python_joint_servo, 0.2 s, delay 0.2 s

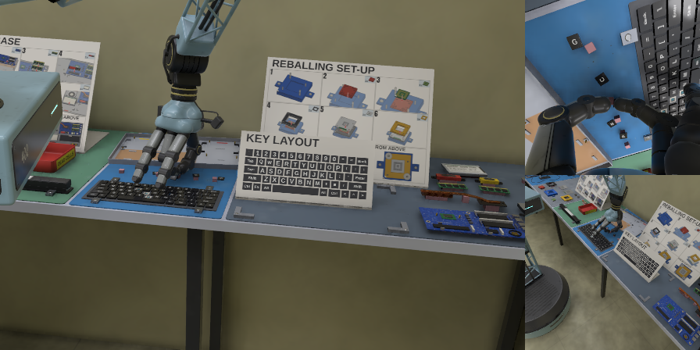R joints -26 66 48 101 118 -51 50, 375 554 14, -6 -8 -99, -57 -81 10, 4, tips 0 -15 157, 30 118 162, 0 13 160, -30 119 162. Torso joints 538. Camera 330 -729 501, 18 92 -35, 98 -17 6
arm.servo_j([-0.452, 1.157, 0.837, 1.765, 2.067, -0.886, 0.871])
arm.gripper.move(0.004)
arm.move_thumb(0.000, -0.015, 0.157)
arm.move_index(0.030, 0.118, 0.162)
arm.move_middle(0.000, 0.013, 0.160)
arm.move_ring(-0.030, 0.119, 0.162)
torso.move(0.538)

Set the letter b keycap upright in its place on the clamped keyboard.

arm.servo_j([-0.452, 1.127, 0.831, 1.787, 2.072, -0.864, 0.954])
arm.gripper.move(0.019)
arm.move_thumb(0.000, -0.023, 0.158)
arm.move_index(0.030, 0.125, 0.157)
arm.move_middle(0.000, 0.021, 0.160)
arm.move_ring(-0.030, 0.125, 0.157)
